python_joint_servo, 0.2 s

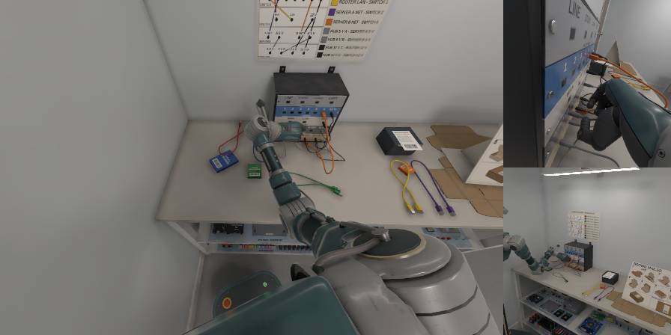R joints 27 9 -2 80 -55 -98 105, 573 -406 89, 30 -48 -83, -40 -85 35, 8, tips 17 30 106, 18 64 108, 6 43 74, -10 40 66, -21 39 59. Torso joints 722. Base. Camera 121 -30 633, 53 -21 -82, -37 -93 0
arm.servo_j([0.473, 0.161, -0.038, 1.402, -0.958, -1.719, 1.831])
arm.gripper.move(0.008)
arm.move_thumb(0.017, 0.030, 0.106)
arm.move_index(0.018, 0.064, 0.108)
arm.move_middle(0.006, 0.043, 0.074)
arm.move_ring(-0.010, 0.040, 0.066)
arm.move_little(-0.021, 0.039, 0.059)
torso.move(0.722)
base.move(0.000, 0.000, 0.000)

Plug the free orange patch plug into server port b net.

arm.servo_j([0.447, 0.155, -0.042, 1.459, -0.968, -1.745, 1.809])
arm.move_index(0.017, 0.064, 0.108)
